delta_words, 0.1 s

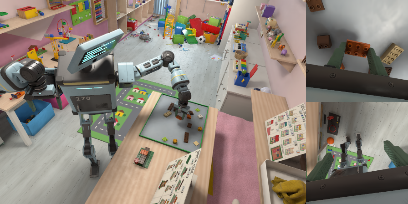R -468 656 674, 0 100 0, -98 0 -19, 110. L 282 1005 1015, 0 100 1, -82 -1 57, 47. Base. Camera 1081, 5 65 76, 100 -8 0

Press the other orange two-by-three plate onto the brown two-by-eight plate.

R right 0 L left 33 up 3 near 42 ccw 2 close 10 B500500500
